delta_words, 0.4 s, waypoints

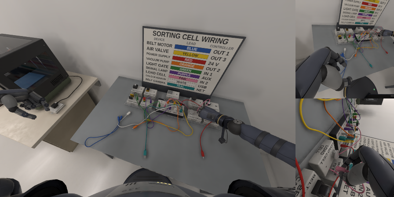R 365 605 387, 21 61 76, -96 -4 29, 0, tips 15 36 124, 16 57 125, 6 45 63, -10 42 56, -22 41 51. L -411 341 215, 64 65 -41, -35 -22 -91, 17, tips 15 -25 124, 15 -70 126, 6 -43 74, -10 -40 66, -21 -39 60. Base. Head 0 50. Camera 1497, 0 77 64, 100 0 0

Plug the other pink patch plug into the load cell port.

R down 8 tipaway 0 open 1t501514495i502486495m500500500r499500501l501499501 L right 0t500500500i500500500m500500500r500500500l500500500 B500500500
